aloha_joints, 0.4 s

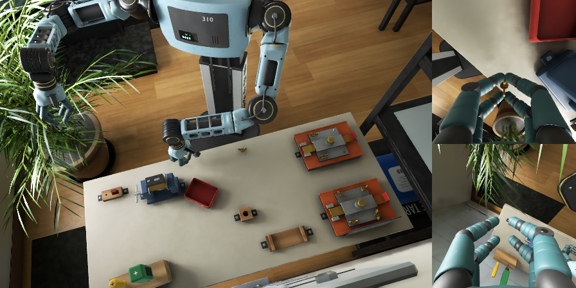R joints 57 73 -40 110 -108 98 65, 492 -395 329, 31 -12 -94, -75 58 -32, 14, tips 19 -15 131, 19 15 131, -19 15 131, -19 -15 131. L joints 54 9 -80 80 -126 87 55, 428 -22 56, 0 0 -100, 97 -24 0, 0, tips 19 8 130, 19 -6 131, -19 -7 131, -19 7 131. Torso joints 831. Base. Camera 825 302 1138, -40 -18 -90, -27 96 -7
[0.935, 0.160, -1.395, 1.400, -2.201, 1.519, 0.963, 0.00, 0.019, 0.008, 0.130, 0.019, -0.006, 0.131, -0.019, -0.007, 0.131, -0.019, 0.007, 0.131, 0.994, 1.276, -0.692, 1.912, -1.892, 1.714, 1.127, 0.12, 0.019, -0.015, 0.131, 0.019, 0.015, 0.131, -0.019, 0.015, 0.131, -0.019, -0.015, 0.131, 0.831, 0.000, 0.000, 0.000]

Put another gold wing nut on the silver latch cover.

[0.937, 0.236, -1.388, 1.510, -2.221, 1.529, 1.013, 0.00, 0.019, 0.002, 0.127, 0.019, 0.005, 0.126, -0.019, 0.005, 0.125, -0.019, -0.005, 0.125, 0.995, 1.275, -0.692, 1.913, -1.893, 1.716, 1.128, 0.13, 0.019, -0.015, 0.131, 0.019, 0.016, 0.131, -0.019, 0.015, 0.131, -0.019, -0.015, 0.131, 0.831, 0.000, 0.000, -0.001]
